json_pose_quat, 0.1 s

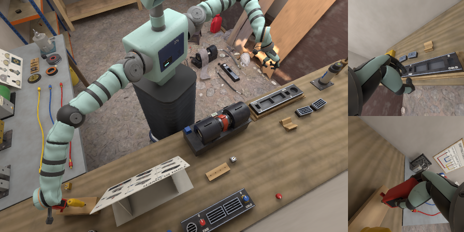R 93 -847 182, -5 1 -100, -77 -63 3, 36, tips 12 13 104, 18 62 105, 3 63 105. L 468 379 240, 0 0 -100, -99 -17 0, 9, tips 14 -24 91, 15 -55 91, 5 -37 62. Base. Camera 608 -532 992, -40 37 -84, 76 65 -8
{"right": {"position": [0.093, -0.847, 0.182], "rotation": [0.005, 0.903, -0.429, -0.025], "gripper": 0.036, "thumb": [0.012, 0.013, 0.104], "index": [0.018, 0.062, 0.105], "middle": [0.003, 0.063, 0.105]}, "left": {"position": [0.468, 0.379, 0.240], "rotation": [0.002, 0.765, -0.644, -0.001], "gripper": 0.009, "thumb": [0.014, -0.024, 0.091], "index": [0.015, -0.055, 0.091], "middle": [0.005, -0.037, 0.062]}, "base": [0.000, 0.000, 0.000]}

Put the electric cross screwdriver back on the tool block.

{"right": {"position": [0.094, -0.848, 0.183], "gripper": 0.022, "thumb": [0.014, 0.038, 0.099], "index": [0.017, 0.046, 0.102], "middle": [0.003, 0.054, 0.103]}, "left": {"rotation": [0.001, 0.765, -0.644, -0.001], "index": [0.014, -0.054, 0.091]}, "base": [0.000, 0.000, 0.001]}
